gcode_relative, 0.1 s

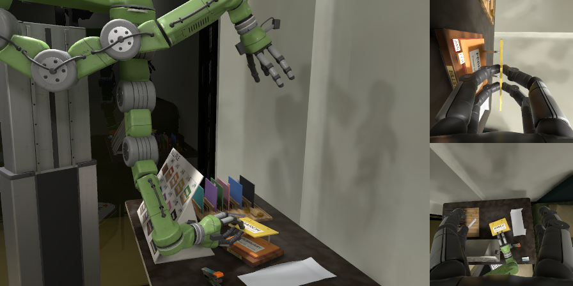R 465 405 563, 23 50 -83, 87 -48 -5, 126, tips 18 -74 147, 18 74 147, -18 74 147, -18 -74 147. L 391 359 94, 16 98 -14, 3 13 99, 0, tips 18 5 146, 18 -7 146, -18 -7 146, -18 6 145. Base. Camera 1063 -484 578, -66 72 -20, 73 68 2

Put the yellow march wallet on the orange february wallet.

T2 G91 G1 X0.5 Y1.1 Z-1.6
